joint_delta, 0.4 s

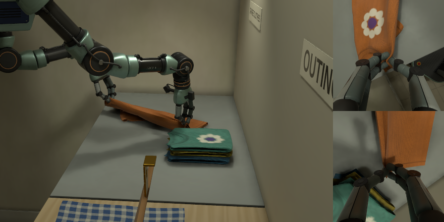R joints 34 -3 52 7 -75 -28, 635 -172 61, 19 16 -97, 85 46 24, 0, tips 0 -7 145, 12 4 146, -12 5 146. L joints -6 -5 106 9 -82 26, 457 161 74, 31 -23 -92, -86 -47 -17, 0, tips 0 8 145, 12 -5 147, -12 -6 147. Torso joints 836. Base. Camera -135 -1508 628, 43 84 -33, 89 -45 2

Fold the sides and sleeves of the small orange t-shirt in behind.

R504500496497497502500t500524485i500481490m500481489 L500501503501497500500t500475485i500520489m500521488 B500500500
